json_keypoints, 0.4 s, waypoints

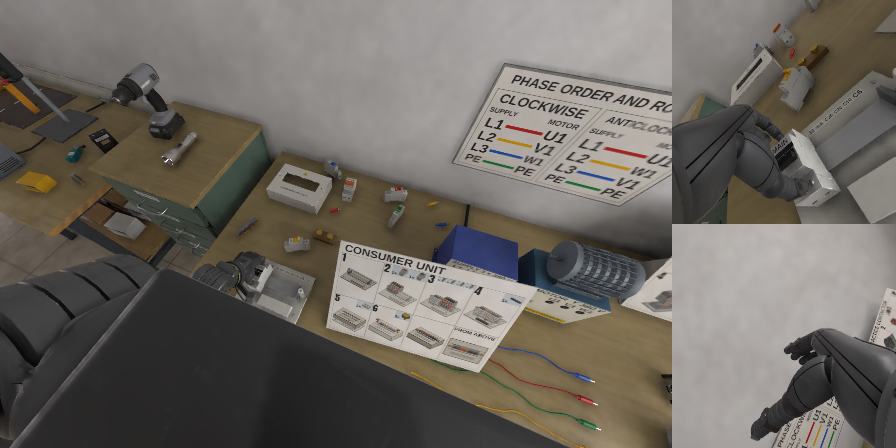R 448 -382 1521, 85 52 8, 53 -84 -15, 81, tips 13 -10 103, 18 89 104, 3 89 105, -11 90 102, -24 88 86. L 276 342 849, 2 6 -100, -100 -3 -2, 35, tips 12 -6 104, 12 -69 105, 5 -38 53, -8 -36 48, -19 -35 43. Base. Head 22 58. Camera 115 25 1546, 49 20 -85, 38 -93 0
{"right": {"points": [346.4, -444.3, 1512.2, 421.8, -339.5, 1528.7, 474.9, -423.7, 1513.9], "thumb": [12.5, -10.3, 103.3], "index": [17.8, 89.0, 104.3], "middle": [3.3, 89.5, 105.3], "ring": [-10.5, 89.9, 102.2], "little": [-23.6, 87.9, 85.8]}, "left": {"points": [273.7, 334.5, 968.8, 248.6, 340.6, 848.4, 303.6, 342.5, 849.6], "thumb": [11.8, -5.6, 104.2], "index": [11.9, -68.6, 105.4], "middle": [5.0, -37.8, 53.5], "ring": [-8.1, -35.7, 47.7], "little": [-18.6, -34.9, 43.4]}, "base": [0.0, 0.0, 0.000], "head": [0.386, 1.011]}

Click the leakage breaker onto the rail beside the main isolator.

{"right": {"points": [346.4, -444.2, 1512.0, 421.7, -339.5, 1528.6, 474.8, -423.6, 1513.8]}, "left": {"points": [273.7, 335.0, 977.8, 246.7, 341.0, 857.4, 305.5, 343.0, 858.7], "thumb": [12.8, -3.6, 104.2], "index": [12.9, -74.6, 105.2], "middle": [5.0, -36.6, 60.9], "ring": [-8.1, -33.2, 53.8], "little": [-17.6, -32.9, 48.8]}, "base": [-0.2, 0.0, 0.000], "head": [0.383, 1.011]}
